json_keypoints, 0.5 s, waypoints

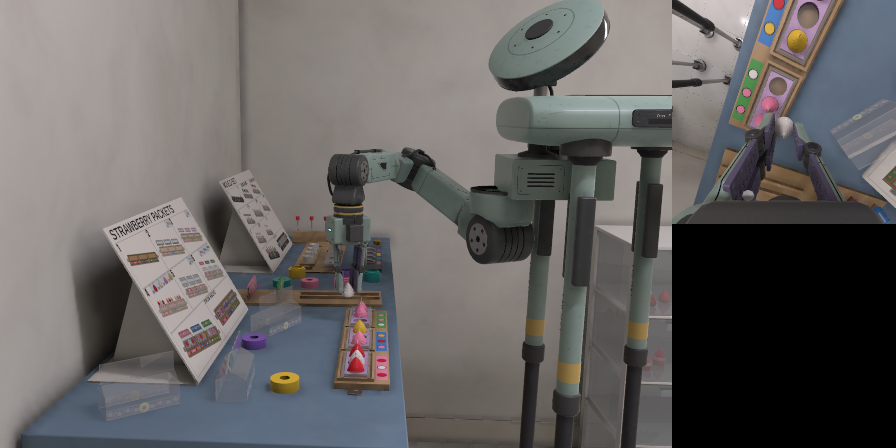R 553 35 90, 0 0 -100, 91 42 0, 23. Base. Camera 491 1389 447, 6 -98 -16, -100 -7 1
{"arm": {"points": [552.3, 34.9, 210.2, 533.2, 26.0, 90.2, 571.9, 43.8, 90.3]}, "base": [0.0, 0.0, 0.000]}

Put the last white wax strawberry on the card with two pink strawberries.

{"arm": {"points": [531.3, 63.8, 212.4, 512.2, 61.8, 92.5, 550.0, 65.2, 92.4]}, "base": [0.0, -0.1, 0.000]}
